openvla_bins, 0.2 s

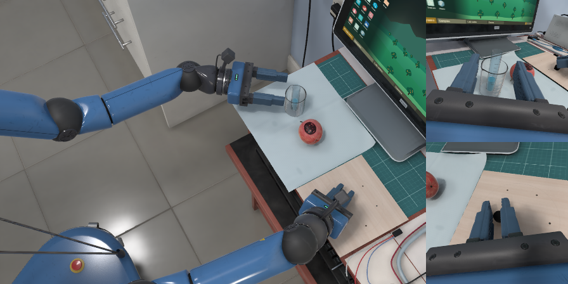R 292 117 1206, 57 -36 73, 77 54 -34, 17. L 162 -126 1281, 99 14 -9, -17 89 -42, 55. Camera 1188, -8 -45 -89

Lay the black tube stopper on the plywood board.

128 130 133 128 128 128 30 101 123 128 132 110 137 150
